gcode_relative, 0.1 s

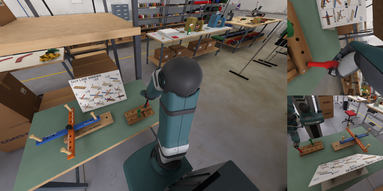R 497 -128 144, 16 -47 -87, 95 32 0, 11, tips 15 29 124, 15 65 125, 7 44 66. Base. Head -25 47. Camera 12 138 753, 62 -29 -73, -43 -90 0

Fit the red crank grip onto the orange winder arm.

G91 G1 X-0.6 Y8.8 Z8.8 A0.0 B0.0 C1.3 S0.0
